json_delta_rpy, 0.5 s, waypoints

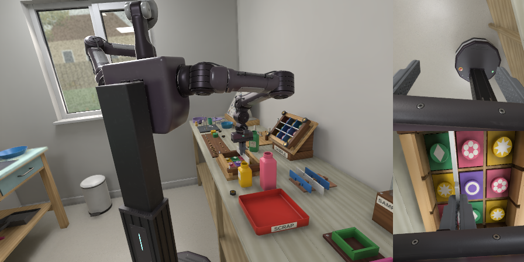R 407 -287 84, 0 0 -100, -53 85 0, 3. L 443 256 406, 0 0 -100, 0 -100 0, 110. Base. Camera -612 -507 552, 86 42 -30, 40 -91 -10

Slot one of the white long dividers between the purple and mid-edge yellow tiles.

{"right": {"position": {"x": 0.3, "y": 0.2, "z": -12.2}, "grip": 0.00}, "left": {"position": {"x": -0.2, "y": -0.1, "z": 0.1}}, "base": {"forward": 0.0, "left": 0.1, "turn_left": 0.0}}
